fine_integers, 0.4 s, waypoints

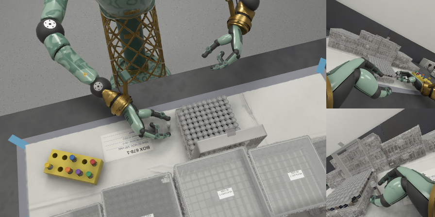R 617 -4 24, 24 92 -30, 97 -25 1, 19, tips 12 17 105, 13 62 106, 5 37 62. L 492 152 87, 17 -93 -34, -98 -18 0, 20, tips 12 -17 104, 13 -62 105, 5 -37 63. Camera 891 -72 705, -43 10 -90, 26 97 -2
61729,-440,2427,-16409,-12764,-12151,1937,1249,1712,10459,1284,6154,10550,528,3664,6230,49233,15184,8705,16117,-13514,11346,1952,1228,-1693,10446,1294,-6157,10519,540,-3653,6257

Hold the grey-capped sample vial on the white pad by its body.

61578,-550,2427,-16412,-12758,-12156,1897,1236,1716,10488,1268,6122,10553,525,3665,6240,49217,15163,8710,16119,-13507,11336,1970,1241,-1671,10448,1248,-6208,10524,536,-3654,6269
